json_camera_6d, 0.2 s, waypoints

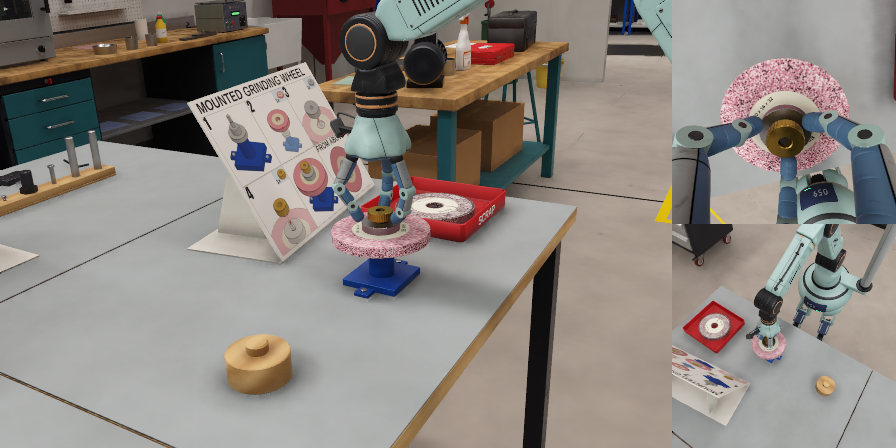R 66 -19 1028, 5 93 36, 99 -11 13, 46, tips 0 -32 145, 29 12 146, -23 19 145. Base. Camera 476, -5 -93 -37
{"arm": {"position": [0.066, -0.019, 1.028], "rotation": [-0.164, -0.353, 0.921, 0.985, -0.107, 0.135], "gripper": 0.046, "thumb": [0.000, -0.032, 0.145], "index": [0.029, 0.012, 0.146], "middle": [-0.023, 0.019, 0.145]}, "base": [0.000, 0.000, 0.000]}

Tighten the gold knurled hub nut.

{"arm": {"position": [0.066, -0.019, 1.028], "rotation": [-0.164, -0.352, 0.921, 0.985, -0.107, 0.134], "gripper": 0.055, "thumb": [0.000, -0.035, 0.146], "index": [0.031, 0.017, 0.147], "middle": [-0.030, 0.018, 0.146]}, "base": [0.000, 0.000, 0.000]}
